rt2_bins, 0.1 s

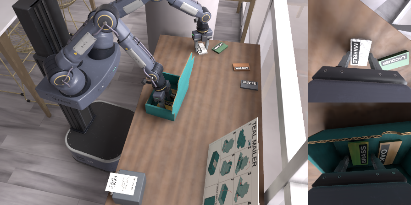R 523 -45 23, 25 0 -97, 1 100 0, 68. L 577 433 15, 5 -7 -100, 83 56 0, 54. Base. Camera 810 -831 1112, -26 56 -79, 93 36 -5

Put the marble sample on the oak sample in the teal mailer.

0 127 127 145 128 128 128 98 128 128 137 128 128 128 152 128 128 128
